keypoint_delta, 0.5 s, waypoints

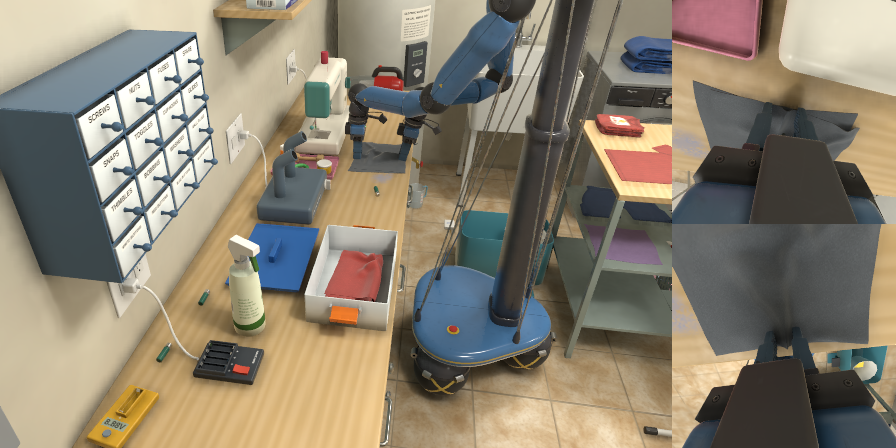R 241 868 1754, -21 98 3, 12 0 99, 25. L 76 869 1776, 0 100 0, 12 0 99, 34. Base. Camera 884, 0 55 83, 100 0 0

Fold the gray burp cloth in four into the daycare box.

R499502500504501523499501477 L500502500499500480504500518 B500500500
